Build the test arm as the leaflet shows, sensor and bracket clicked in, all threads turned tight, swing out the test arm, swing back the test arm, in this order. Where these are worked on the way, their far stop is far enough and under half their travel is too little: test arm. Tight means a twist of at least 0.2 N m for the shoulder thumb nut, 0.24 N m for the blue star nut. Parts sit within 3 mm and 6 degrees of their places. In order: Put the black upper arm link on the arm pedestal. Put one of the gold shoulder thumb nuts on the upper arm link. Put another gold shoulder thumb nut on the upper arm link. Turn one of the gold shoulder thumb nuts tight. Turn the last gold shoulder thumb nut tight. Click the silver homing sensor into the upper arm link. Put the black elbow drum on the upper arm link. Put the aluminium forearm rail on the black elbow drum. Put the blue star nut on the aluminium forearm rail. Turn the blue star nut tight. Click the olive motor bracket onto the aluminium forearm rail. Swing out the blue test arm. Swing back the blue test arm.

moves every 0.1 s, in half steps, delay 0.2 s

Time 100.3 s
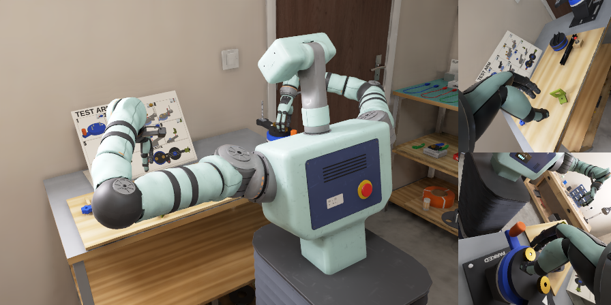C524 R543629594500600500445500417034t513516604i517562605m504563605e617599582 L435614493500600500507500400032t512483605i520438606m506438605e443589399

R476480539500546500500
R476490544500550500500
R481496535501542502500
R488498521501528502500
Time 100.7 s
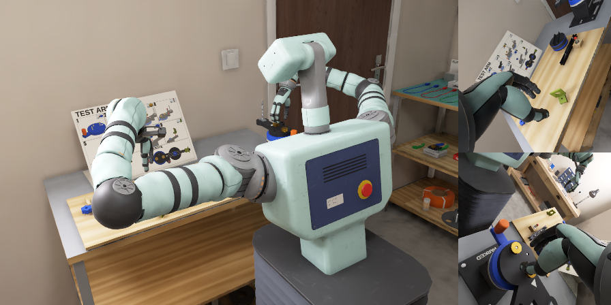C524 R539624602501600500424500435034t513516604i517562605m504563605e615598583 L435614493500600500507500400032t512483605i520438606m506438605e443589399

R495500509
hold
hold
R502496499500502500500
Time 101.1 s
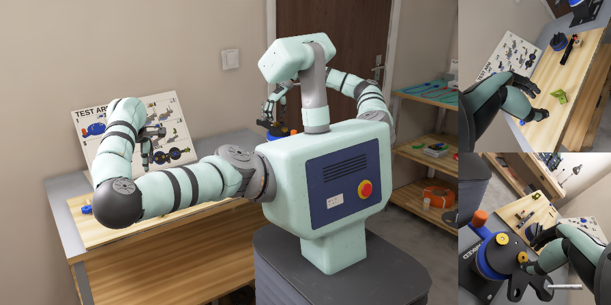C524 R536624606500600500414500449034t513516604i517562605m504563605e614599583 L435614493500600500507500400032t512483605i520438606m506438605e443589399

hold
hold
R503504497t500502500i500498500m500498500
R503512497503500501500t500507499i500496499
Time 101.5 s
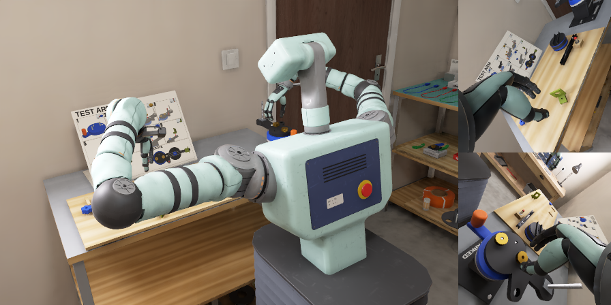C524 R536624606500600500413500450034t513516604i517562605m504563605e614599583 L435614493500600500507500400032t512483605i520438606m506438605e443589399

R501520497t500502500i500499500
R501526497t500508498i500495499m500497499
R502522499t500498501i500501501m499500500
R502514499
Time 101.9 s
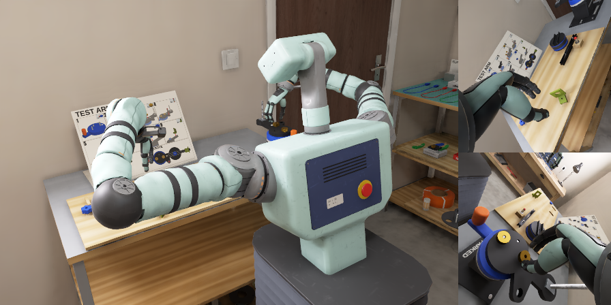C524 R536628606500600501413500450028t513520604i517560605m504561605e616601583 L435614493500600500507500400032t512483605i520438606m506438605e443589399

Rt500496501
hold
hold
hold
